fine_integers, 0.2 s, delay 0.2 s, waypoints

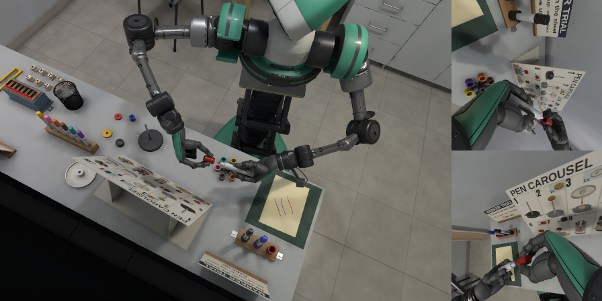R 491 -199 268, -2 91 -41, 68 -29 -67, 11, tips 15 33 124, 24 59 125, 6 60 125, -10 42 57, -22 41 52. L 488 -100 227, 8 -97 25, -35 21 91, 11, tips 16 -33 124, 23 -60 125, 6 -59 125, -10 -42 58, -22 -41 53. Base. Camera 848 -139 1072, -44 -1 -90, -16 98 7
49072,-19873,26752,-18758,-7511,-4596,1071,1484,3342,12372,2420,5876,12518,551,5951,12467,-1009,4238,5730,-2180,4140,5185,48802,-9967,22744,13155,-1745,3574,1113,1555,-3341,12406,2340,-6001,12535,626,-5907,12520,-1003,-4202,5800,-2161,-4061,5251,0,0,0

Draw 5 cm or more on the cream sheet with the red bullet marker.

49149,-17672,26066,-18577,-7494,-4536,0,1672,4922,11807,2272,5064,12237,527,5139,12097,-1019,4252,5712,-2158,4177,5143,48811,-10003,22745,13176,-1774,3569,0,1582,-4000,12221,2256,-5540,12385,618,-5648,12489,-966,-4166,5884,-2127,-4066,5246,-16,62,6
